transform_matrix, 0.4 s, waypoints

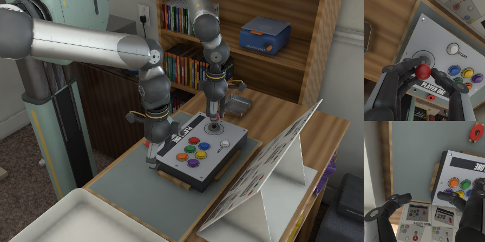R 543 -267 152, 0 3 -100, -7 100 3, 48, tips 0 -34 130, 23 101 130, 0 32 131, -23 103 129. L 599 7 125, 1 0 -100, 25 -97 0, 29, tips 0 21 145, 23 -14 145, 0 -26 147, -23 -16 145. Base. Camera 911 -902 819, -35 72 -60, 91 42 -2
right matrix: -0.997 -0.071 0.004 0.543 -0.071 0.997 0.033 -0.267 -0.006 0.033 -0.999 0.152; gripper: 0.048; thumb: 0.000 -0.034 0.130; index: 0.023 0.101 0.130; middle: 0.000 0.032 0.131; ring: -0.023 0.103 0.129
left matrix: 0.967 0.253 0.009 0.599 0.253 -0.968 -0.001 0.007 0.008 0.004 -1.000 0.125; gripper: 0.029; thumb: 0.000 0.021 0.145; index: 0.023 -0.014 0.145; middle: 0.000 -0.026 0.147; ring: -0.023 -0.016 0.145
base: 0.000 0.000 0.000

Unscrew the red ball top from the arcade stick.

right index: 0.023 0.103 0.129; middle: 0.000 0.033 0.131
left matrix: 0.404 0.915 0.001 0.600 0.915 -0.404 0.000 0.009 0.001 0.001 -1.000 0.124; gripper: 0.015; thumb: 0.000 0.018 0.144; index: 0.023 -0.018 0.146; middle: 0.000 -0.018 0.145; ring: -0.023 -0.020 0.145
